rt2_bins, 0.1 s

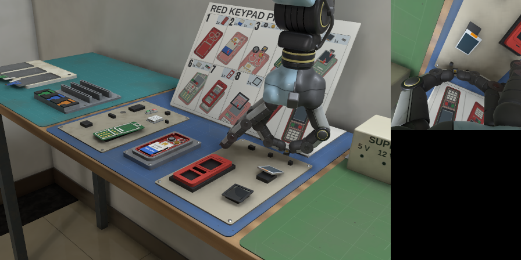R 737 -455 30, 0 -1 -100, -11 99 -1, 5, tips 0 -16 158, 30 120 161, 0 12 160, -30 118 162. Camera -11 -569 398, 84 36 -41, 40 -92 3

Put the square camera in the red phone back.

0 126 145 131 128 128 119 252 128 128 128 128 128 128 128 128 128 128 128 128
